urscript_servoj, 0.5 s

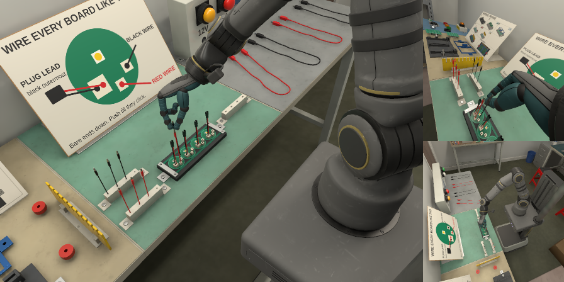R joints 30 19 23 122 59 40 -81, 437 82 135, -22 36 -91, 84 54 1, 0, tips 13 33 104, 14 46 106, 5 37 58. Torso joints 534. Base. Camera 18 404 635, 47 -49 -73, -75 -66 -4
servoj([0.5279, 0.3360, 0.4007, 2.1257, 1.0312, 0.7063, -1.4052])
rq_move(255)
set_thumb([0.013, 0.033, 0.104])
set_index([0.014, 0.046, 0.106])
set_middle([0.005, 0.037, 0.058])
set_torso([0.534])
set_base([0.000, 0.000, 0.0000])

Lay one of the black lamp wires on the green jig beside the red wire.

servoj([0.5305, 0.3701, 0.4034, 2.1259, 1.0478, 0.6830, -1.4419])
set_thumb([0.013, 0.037, 0.103])
set_index([0.014, 0.043, 0.105])
set_middle([0.005, 0.037, 0.059])
set_base([0.000, 0.000, 0.0001])
